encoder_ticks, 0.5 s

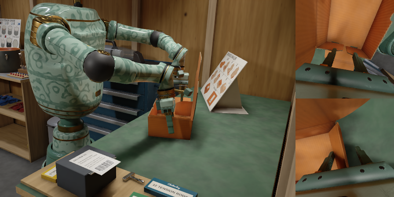R joints 81 34 -93 95 90 -92 89, 527 -165 47, 21 -6 -98, 7 -99 7, 67. L joints 89 22 -95 87 113 -98 10, 505 83 91, -1 -1 -100, -100 -8 1, 52. Torso joints 327. Base. Camera 636 -1110 450, -21 93 -29, 97 22 3
2974,2434,991,3132,3076,999,3055,67,3065,2302,971,3039,3338,936,2158,52,327,0,0,2048

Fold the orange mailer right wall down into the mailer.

2948,2474,952,3246,2854,991,3168,86,3057,2300,969,3030,3335,939,2153,53,327,0,0,2048
